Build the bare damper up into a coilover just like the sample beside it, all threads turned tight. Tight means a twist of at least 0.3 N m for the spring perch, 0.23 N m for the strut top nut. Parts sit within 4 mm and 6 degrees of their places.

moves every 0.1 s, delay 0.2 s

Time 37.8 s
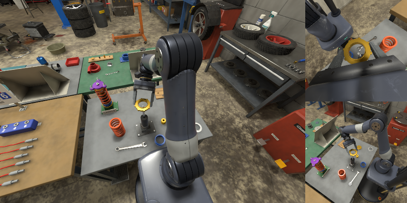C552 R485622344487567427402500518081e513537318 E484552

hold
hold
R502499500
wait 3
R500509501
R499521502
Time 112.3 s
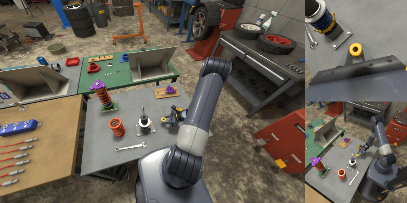C552 R517687358428567519527500596037e557563342 E484552

R490451491501501501500
R490449491
R490449491
R490451491
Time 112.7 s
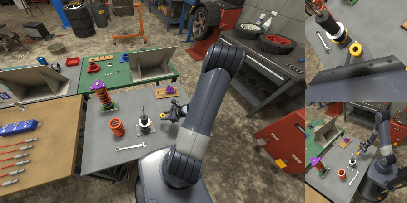C552 R513666355429567521528499596037e548544326 E484552

R489451491500501500500
R488450491
R487450491500501501500
R487452492500501501500
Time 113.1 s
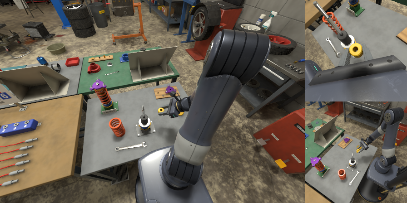C552 R508644351429567522529499596037e537529302 E484552

R483453492500502501500
R476458494500502501500
R468465495500502501500
R463479497500499501500
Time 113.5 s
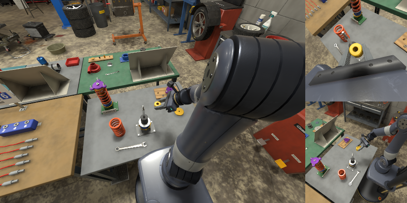C552 R501624348430567524531500595037e527524277 E484552

R461493497500496501500
R469502498500495501500
R481505499500495501500
R492503500
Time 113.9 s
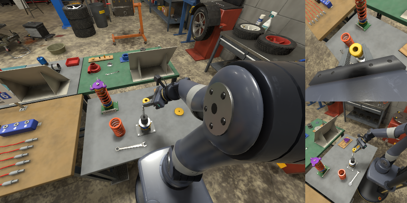C552 R485619347429567521528500596037e526524271 E484552

R498501500500499500500
hold
hold
hold
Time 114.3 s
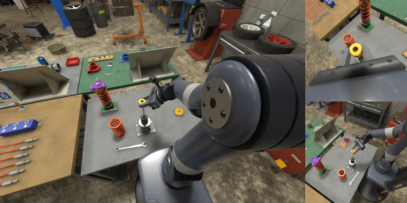C552 R483620347428567519525500597037e526524273 E484552

hold
R501500500
R502501501
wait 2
R500499500
hold
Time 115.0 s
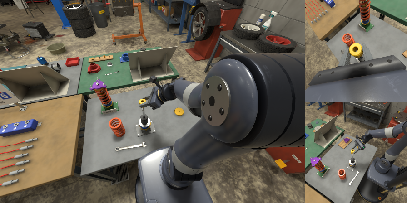C552 R483620347428567519525500597037e526524274 E484552

R500503500
R500509500
R500516500
R500523500
R500526500
R501523500
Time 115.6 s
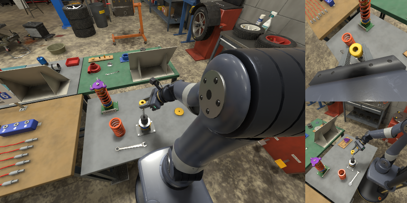C552 R483625347428567519525500597037e526524280 E484552

R501524500
R501531500
R500536500
R500536500
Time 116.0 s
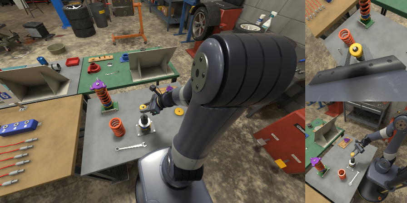C552 R483637347428567519525500597037e526526294 E484552

R500530499
R501520499
R501510499
R500504500
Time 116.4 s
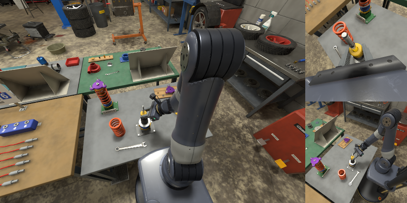C552 R483651347428567519525500597037e526532311 E484552

hold
hold
R500500500
hold
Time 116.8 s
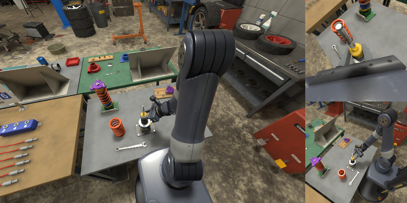C552 R483653347428567519525500597037e526532312 E484552

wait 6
R500500500500500500521
hold
hold
hold
R502497499
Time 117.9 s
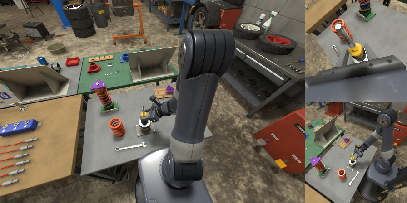C552 R483653347428567519525500597058e526532312 E484552

R505490498
R508480498
R511470497
R513463496500498501540
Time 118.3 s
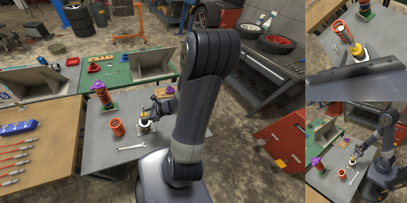C552 R485648346428567519525500597058e527530306 E484552

R507460497500493502540
R498461499500488502537
R486469501500484501500
R477478502500483502500
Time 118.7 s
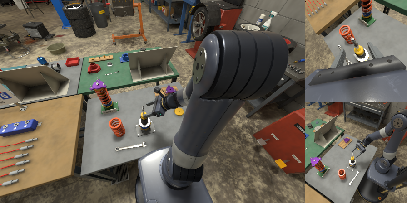C552 R487632346425565512516500599081e527525289 E484552

R469483502500482502500
R464485502500482502500
R461488502500483502500
R460492502500483502500
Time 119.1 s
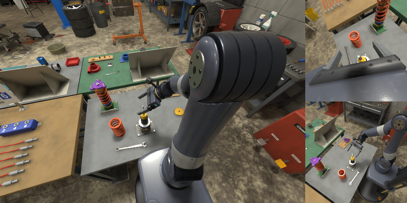C552 R475624346424564492490500599100e525526292 E484552

R462500500500483501500
R463509499500482501500
R466520498500482500500
R470530498501483499500
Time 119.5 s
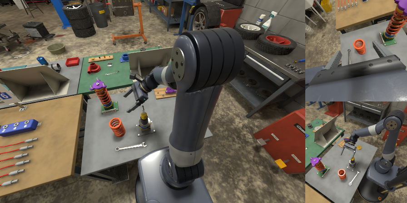C552 R458624347428563472464500593100e518529303 E484552

R475538497501484499500
R479544496501485499500
R484544495502487499500
R488539495502489499500
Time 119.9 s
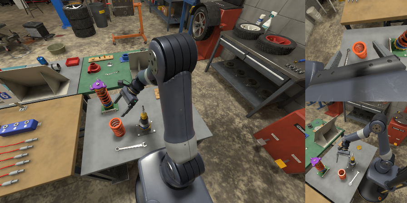C552 R446640346438565455442501581100e506539319 E484552

R493529497502492499500
R497518498501496499500
R499508499
hold
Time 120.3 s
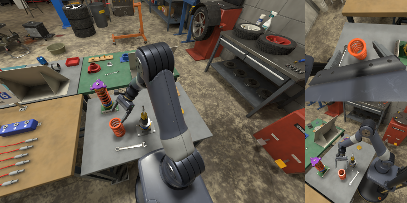C552 R442653344446567449432500573100e499547328 E484552

hold
hold
R501499499
hold
R501498498
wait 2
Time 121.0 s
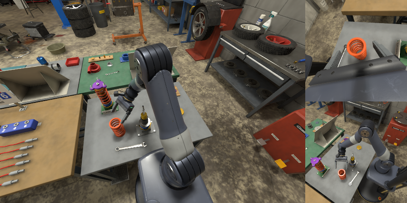C552 R442654344446567449432500573100e498547328 E484552

hold
R498504495
R494509491
R491515487500499500500
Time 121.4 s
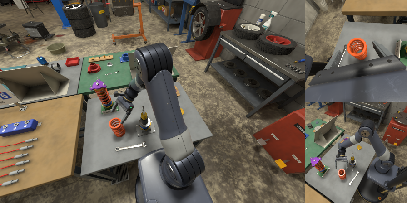C552 R442654343446567449432500573100e498547328 E484552

R490519487
R493520490
R498518496
R500515499
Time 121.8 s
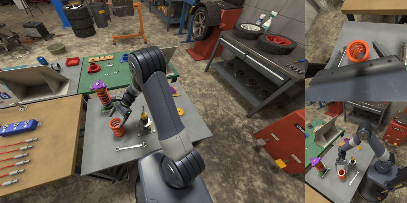C552 R438662338446567449431500573100e493551329 E484552

R501511500
R501506499
hold
hold
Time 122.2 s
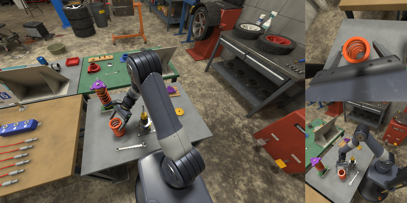C552 R437667338446567449431500573100e491554332 E484552

R501499499500500500468
hold
hold
hold
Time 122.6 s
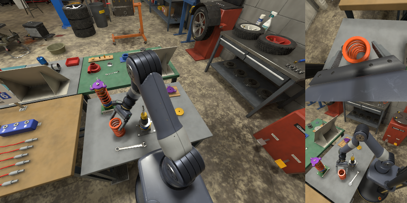C552 R437667338446567449431500573086e491554332 E484552

hold
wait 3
R502489499
R502477500500501500500
R504461502500503501500
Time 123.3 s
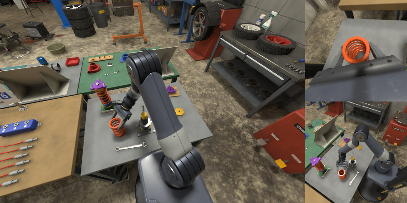C552 R438667338446567449431500573077e492553331 E484552

R509450504500505501500
R512445505500506501500
R513444505500507501500
R513444505500508502500
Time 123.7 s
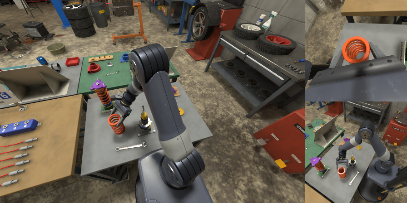C552 R440650339444567452435501576077e500542321 E484552

R513444505500508502500
R512445506500508501500
R512444506500508501500
R514446505500508501500
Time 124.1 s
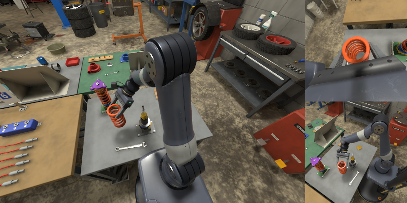C552 R445627341438567459445500583077e511531306 E484552

R515446505500509501500
R517447506500511501500
R520448506500513501500
R523455505500515501500
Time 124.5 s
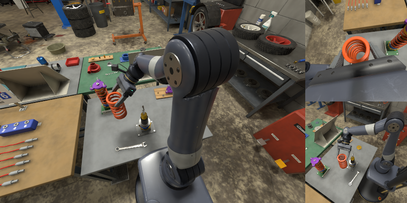C552 R451604344434567468457501590077e520526291 E484552

R525463504501517501500
R526475503501518501500
R527486502500518501500
R529494501500518501500
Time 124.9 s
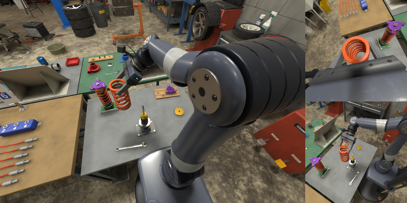C552 R461587346428567485479500598077e526524275 E484552

R531499501500518501500
R533504501500518500500
R533507501500517500500
R526507501500513500500
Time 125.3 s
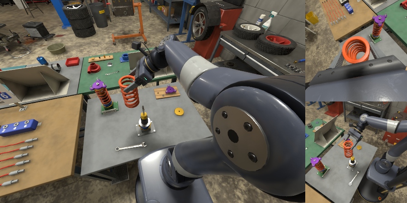C552 R473586347426567505507500600077e528525261 E484552

R519506501500509500500
R510503500500505500500
R504499500
hold
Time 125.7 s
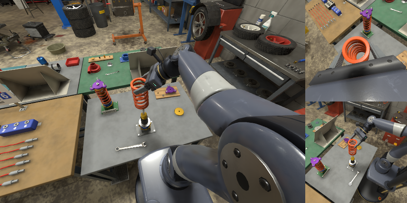C552 R483589347428567518525500597077e527526255 E484552

hold
R501498500500500501500
hold
R500502500
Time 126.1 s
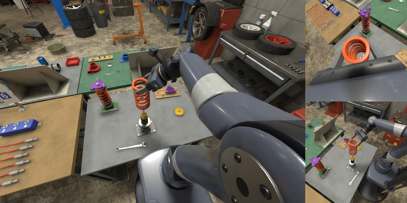C552 R483589347428567519525500597077e527526255 E484552

R499510500
R499522500
R500534500
R501541500
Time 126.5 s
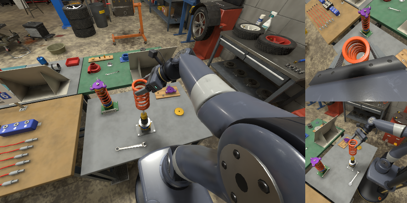C552 R483593347428567519525500597077e527526257 E484552

R501542500
R502538499
R502533499
R501530499
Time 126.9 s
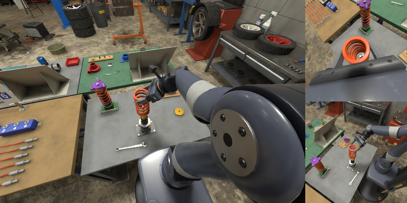C552 R482612347428567519525499597077e527524268 E484552

R501529499
R501530499
R501532500
R501530499
